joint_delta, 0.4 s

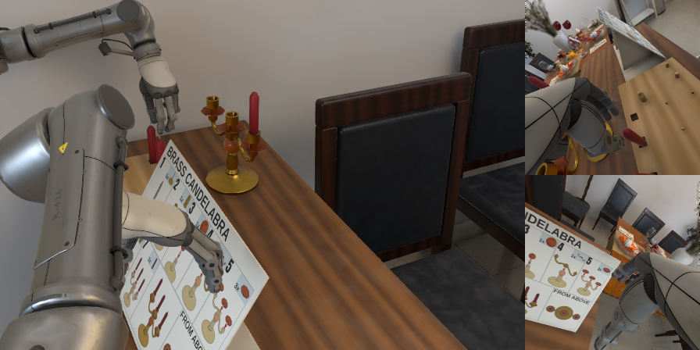R joints 67 57 -47 129 -122 98 -104, 511 -137 289, 1 0 -100, 100 0 1, 104, tips 9 -10 133, 25 112 135, 7 113 135, -11 113 131. L joints 23 68 -7 84 102 -86 -61, 570 539 168, 0 0 -100, -37 93 0, 35, tips 14 -25 134, 26 -76 135, 7 -77 135, -11 -43 71. Torso joints 770. Base. Camera 481 -720 806, 22 82 -53, 97 -25 2

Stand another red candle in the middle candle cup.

R500499500499500500500500 L492481490486484514480501t500500500i500500500m500500500r500500500 B500500500
